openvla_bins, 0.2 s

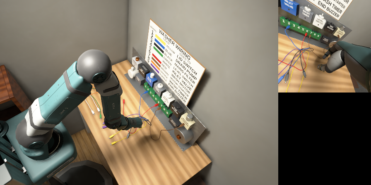R -31 190 1041, -10 44 89, 98 -12 17, 14, tips 15 26 125, 15 67 125, 7 44 74. Base. Camera 1134, 7 -59 -80

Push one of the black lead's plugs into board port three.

128 131 131 128 128 129 38 128 128 128 128 128 128 128 128 128 128 128 128
